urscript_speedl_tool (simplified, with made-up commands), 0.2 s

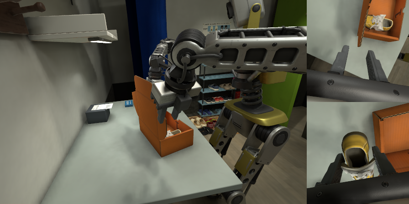R -21 291 758, -14 99 -6, 44 0 -90, 55. L 29 202 392, -18 89 42, 91 0 40, 36. Base. Camera 412, -2 36 93, 100 7 0

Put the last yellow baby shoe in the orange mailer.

right: speedl(in_tool([-0.018, 0.263, 0.005, 0.00, 0.00, 0.00]), a=5)
right: rq_move(148)
left: speedl(in_tool([0.000, 0.000, 0.000, 0.00, 0.00, 0.00]), a=5)
left: rq_move(173)
set_base([0.000, 0.000, 0.00])
